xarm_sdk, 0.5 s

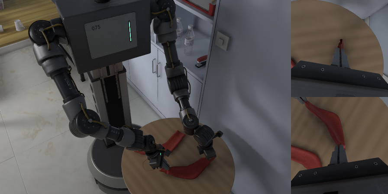R 479 89 675, 29 41 -86, 81 -58 0, 3. L 519 313 674, 4 26 -96, 99 -16 0, 3. Base. Camera 1041 -247 1818, -65 28 -70, 42 91 -3
right.set_servo_cartesian([478.7, 89.2, 674.8, -180.0, -30.4, 54.3])
right.set_gripper_position(22)
left.set_servo_cartesian([519.5, 312.7, 673.9, 179.9, -15.3, 80.6])
left.set_gripper_position(25)
base.move(0.0, 0.0, 0.0)

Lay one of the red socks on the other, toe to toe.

right.set_servo_cartesian([461.3, 89.8, 763.5, -180.0, -37.0, 56.7])
right.set_gripper_position(23)
left.set_servo_cartesian([501.7, 316.1, 761.4, 179.9, -9.1, 82.9])
left.set_gripper_position(40)
base.move(-0.1, 0.0, 0.0)
